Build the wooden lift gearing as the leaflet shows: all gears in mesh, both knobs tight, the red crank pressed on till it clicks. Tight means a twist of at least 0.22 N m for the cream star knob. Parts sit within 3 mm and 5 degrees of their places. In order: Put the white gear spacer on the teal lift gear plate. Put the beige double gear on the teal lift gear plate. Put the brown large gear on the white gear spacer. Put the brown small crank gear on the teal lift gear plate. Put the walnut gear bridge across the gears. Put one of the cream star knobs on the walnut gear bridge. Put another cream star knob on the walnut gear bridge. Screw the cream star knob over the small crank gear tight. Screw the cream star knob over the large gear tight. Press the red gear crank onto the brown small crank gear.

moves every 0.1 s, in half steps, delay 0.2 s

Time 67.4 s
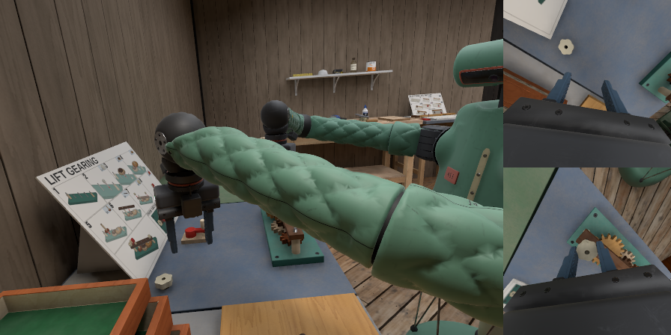C514 R517570457500600500584500446035e560536573 L462572370495600508594502535058e566541298

R502498501500500500500 L453516512490524498500
L470518509494516499500
L485514504496508500500
hold
L502498501
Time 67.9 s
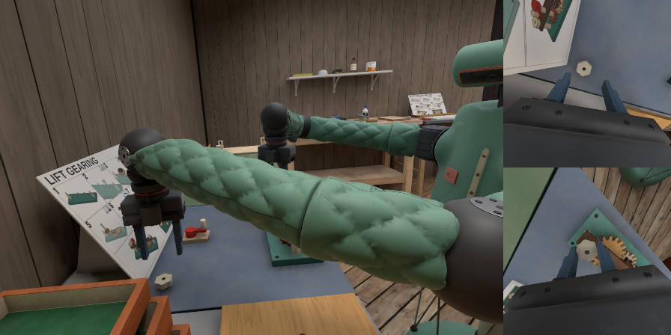C514 R517571457500600500584500446035e560537573 L448578374500600501599500514058e558541312

hold
hold
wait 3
L503496499
hold
hold
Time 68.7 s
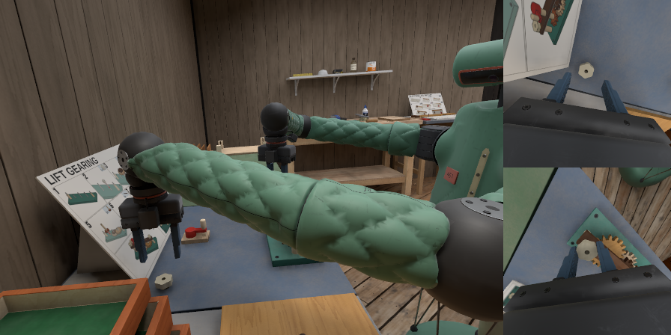C514 R517571457500600500584500446035e560537573 L448578374500600500599500513058e558541312

hold
L504510502
L502524501500498500500
L500536500
L500542500500498500500
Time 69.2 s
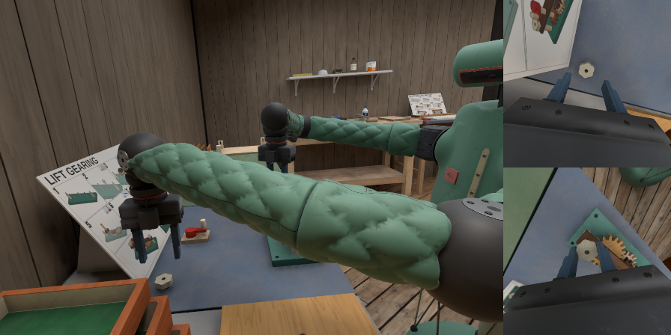C514 R517571457500600500584500446035e560537573 L448580373500600500599500513058e558543311

L502540501
L502532501
L502524501
L502518501
L502510501
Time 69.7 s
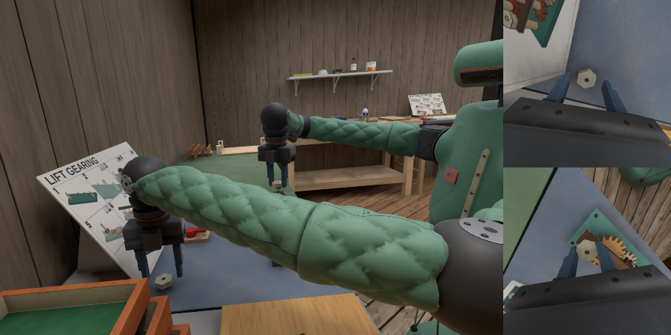C514 R517571457500600500584500446035e560537573 L448591373500600500599500515058e558548311

hold
hold
L502496501500500500460
L502496501500500500460
L504496502500500500460
L504496502500500500460
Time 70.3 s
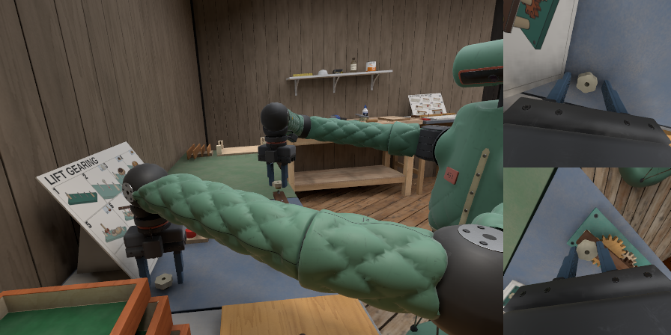C514 R517571457500600500584500446035e560537573 L448593373500600500599500515054e558548310

L502496501500500500465
hold
L504494502
L512484503500496500500
L524472506500492500500
L547470512499482502500
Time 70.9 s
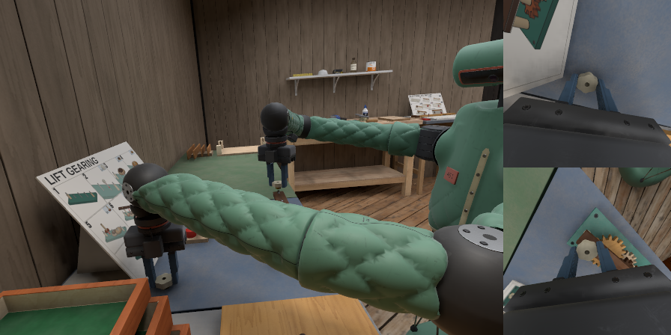C514 R517571457500600500584500446035e560537573 L448592373500600500599500516035e558548310

L571470518500472500500e518490473
L587470521500466500500e524494465
L594468524501464498500e523500467
L599470524501462498500e526498466
L598472526501462498500
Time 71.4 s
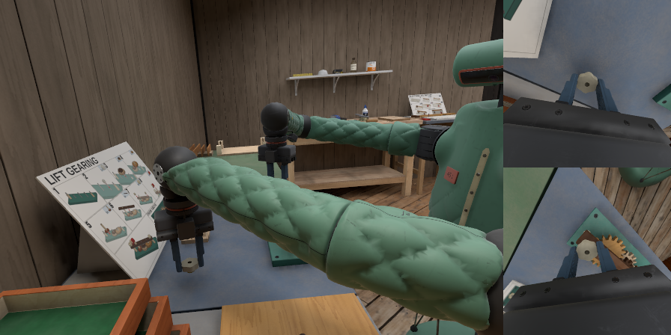C514 R517571457500600500584500446035e560536573 L467585378499600500592501540035e565545299

L598468526501462498500
L596468525501464498500
L596468525501464498500
L598468526501462498500
L601468525500462500500
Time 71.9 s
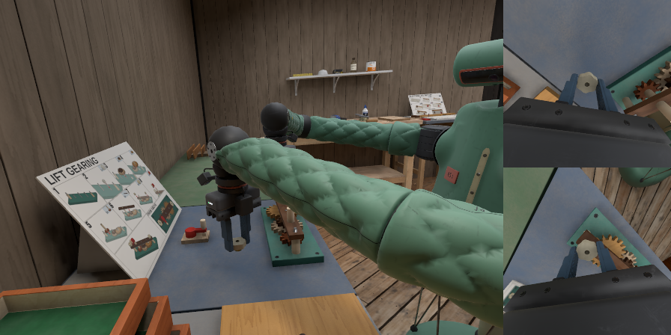C514 R517571457500600500584500446035e560537573 L492578384500600500573500569035e574543290

L596470525500464500500e515488487
L590470524501464498500e514482489
L578474521501470498500
L558484517499478497500
L539494511499486497500
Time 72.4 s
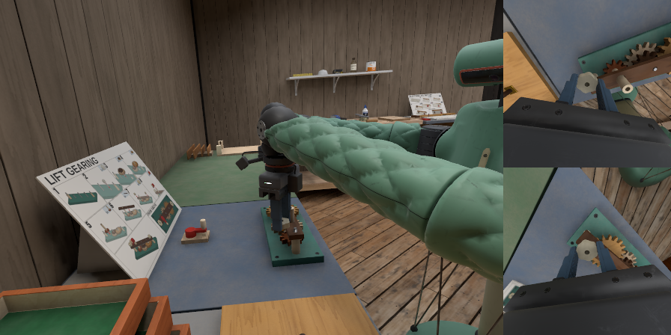C514 R517571457500600500584500446035e560537573 L516571390499600500546500589035e580538284

L519500506501492498500
L507502503
L504500502500500500500
L503500503
hold
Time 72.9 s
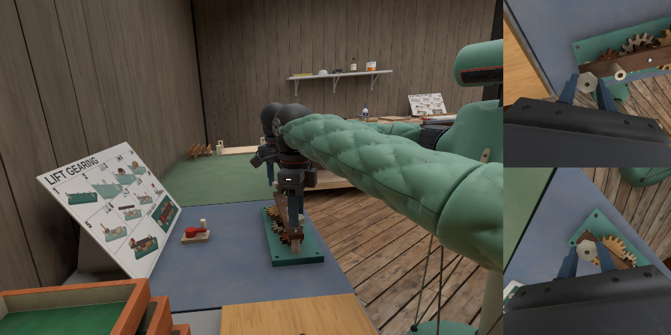C514 R517571456500600500584500446035e560537573 L521571391500600500540500592035e581538283

hold
L502496501
hold
R504498502
R503502503 L501502503
R503508503 L500506504
R501510503 L500508504
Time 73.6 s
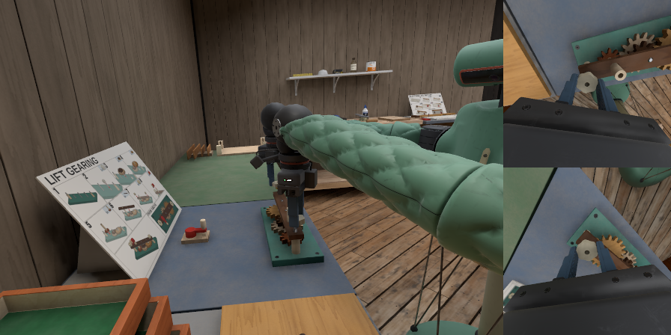C514 R517571457500600500584500446035e560537573 L521572391500600500540500592035e581539283

R502508501 L501508503
R504508502 L502510501
R504508502 L502512501
hold
R502502501500506500500 L502512501498508499500
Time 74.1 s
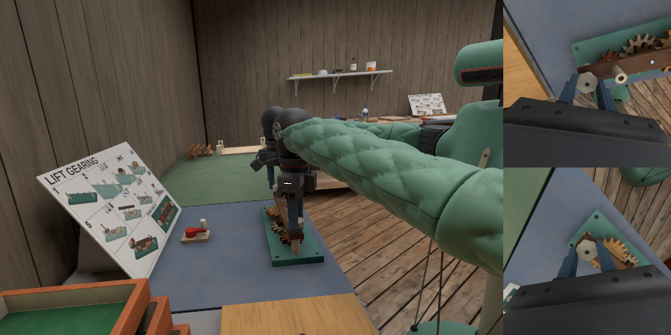C514 R517574457499600500584500446035e560538574 L521573392500600500540500592035e581539283

R502502501500546500500 L502512501498546499500
R502502501500588500500 L502512501499586497500
R502502501500606500500e499490497 L501512503501604498500e493518506
R502502501500608500500 L503512503501608498500e494516504
R502502501500610500500 L505508502499610497500e494516504
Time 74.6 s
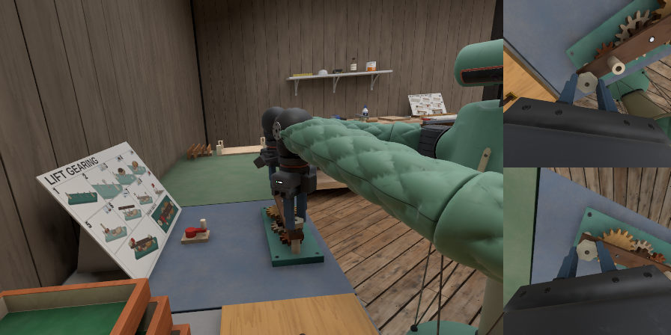C514 R517574457500600500545500411035e560537574 L521574392499600500581500559035e580541283

R502502501500610500500 L505504502498610499500
R501502503500612500500e499492497 L505504502498612499500
R501502503500610500500 L505504502498610499500
R501502503500610500500e501486498 L505504502498610499500
R501502503500610500500 L505504502498610499500
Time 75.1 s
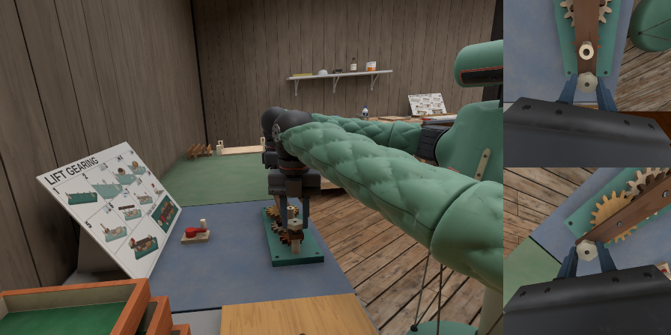C514 R517574457500600500447500415035e561532574 L521574392499600500592501462035e580544283

R503502503500610500500 L505504502498608499500
R504502502500612500500e501488498 L505504502499610497500e493516506
R504502502500612500500 L506504501498612499500
R504502502500608500500 L506504501498610499500
R504502502500610500500e500488496 L506504501496610498500e492516508
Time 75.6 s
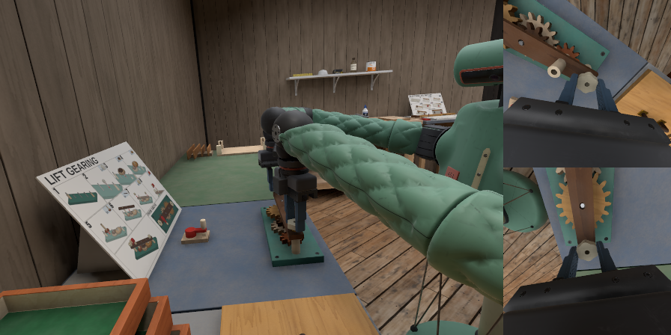C514 R517574457500600500400500502035e562527574 L521574392499600501516501401035e579547283

R503502503500610500500 L505504502496610498500
R503502503500610500500 L505504502496610498500
R503502503500612500500e501484494 L505504502496604498500e492514508
R504502502500610500500 L505504502498564499500
R504502502500612500500 L506504501498524499500
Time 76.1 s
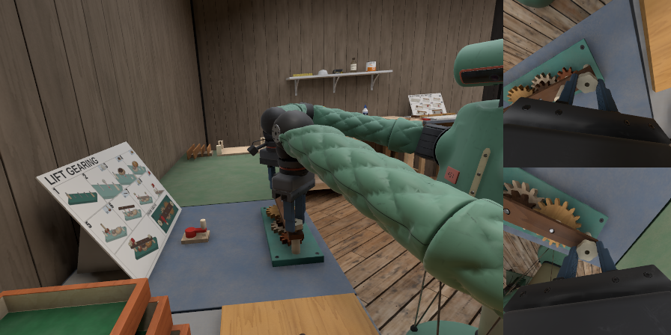C514 R517574457500600500449500586035e564522574 L521574392500600501425500433035e578549284

R504502502500612500500e500484491
R504502502500612500500
R504502502500610500500
R504502502500610500500e500480489 L505504502
R504502502500610500500
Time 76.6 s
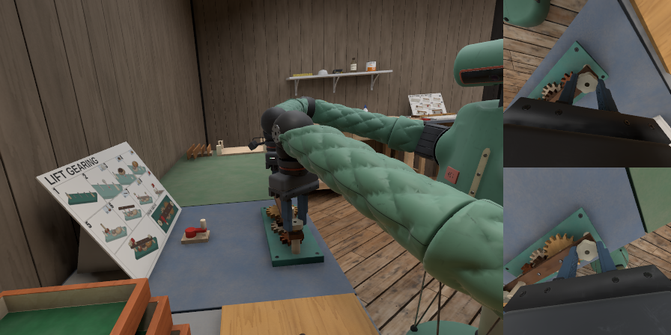C514 R517574457500600500548500588035e566515574 L521574392500600501419500441035e579550284

R504502502500610500500
R504502502500608500500e501478487
R504502502500604500500
R504502502500566500500
R502502501500524500500
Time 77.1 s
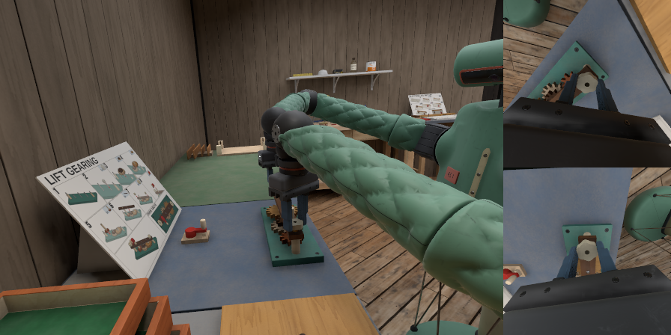C514 R517574457500600500600500506035e568507572 L521574392500600501419500441035e578550284

hold
hold
R502502501500500500511 L505504502498500499511
hold
hold
hold
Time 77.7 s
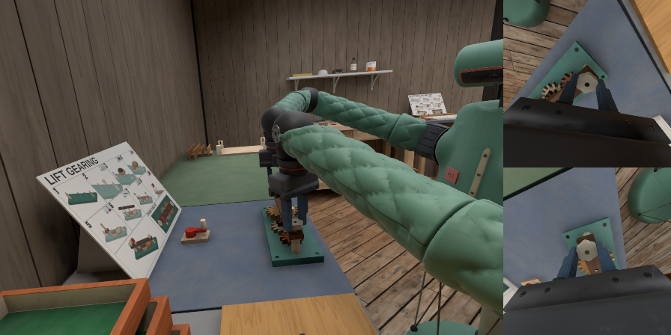C514 R517574457500600500600500496035e568507572 L521574392500600501419500441037e578550284

R504498502500492500500 L504496502500492500500
R503496503500454500500 L504496502500454500500
R503498503500412500500 L504496502500412500500e496498505
R501498503500394500500 L501496503500394500500
R502498501500392500500e486532498 L501496503500390500500e497492503
